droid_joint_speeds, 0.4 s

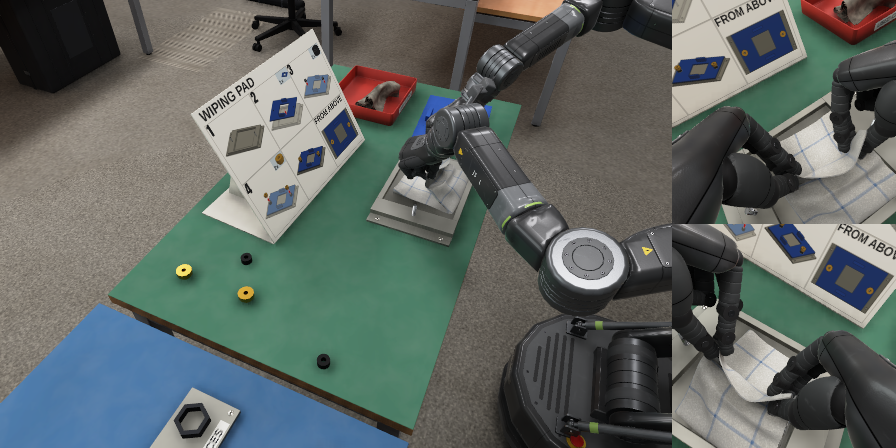R joints 102 26 -109 85 81 -42 67, 588 -24 71, -18 33 -92, 98 12 -15, 0, tips 15 38 126, 23 52 125, 6 51 127, -10 43 56, -22 42 51. L joints 78 29 -68 81 70 -65 43, 599 59 90, -22 -32 -92, -96 22 15, 0, tips 14 -40 125, 23 -49 125, 7 -50 126, -10 -43 56, -22 -42 51. Torso joints 224. Base. Camera 467 858 720, 28 -65 -71, -92 -40 0

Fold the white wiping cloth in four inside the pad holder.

[-0.27, -0.28, 0.24, -0.85, 0.72, -0.33, -0.85, 1.00, 0.000, 0.000, 0.000, 0.000, 0.000, 0.000, 0.000, 0.000, 0.000, 0.000, 0.000, 0.000, 0.000, 0.000, 0.000, 0.08, -0.47, 0.03, -1.10, 0.36, -0.19, -0.59, 1.00, 0.000, 0.000, 0.000, 0.000, 0.000, 0.000, 0.000, 0.000, 0.000, 0.000, 0.000, 0.000, 0.000, 0.000, 0.000, 0.000, 0.000, 0.000, 0.000]
